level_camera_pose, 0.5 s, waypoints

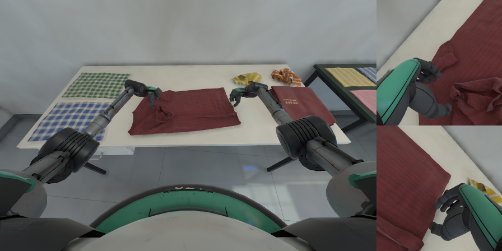R 290 583 575, 0 100 0, -21 0 98, 30, tips 15 24 124, 21 69 125, 4 70 125, -12 70 121, -28 72 109. L -205 557 554, 0 100 0, -17 0 -99, 60, tips 15 -9 124, 21 -85 125, 4 -84 125, -12 -85 121, -28 -87 109. Base. Head 0 54. Camera 1420, 0 83 56, 100 0 0
R572646394500600500479500598030t500500500i500500500m500500500r500500500l500500500 L449639388500600500483500401060t500500500i500500500m500500500r500500500l500500500 B500500500 E500500

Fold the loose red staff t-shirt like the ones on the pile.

R570631399500600500479500598031t500500501 L440632380500600500445500416060i500500499m500500499l500500499
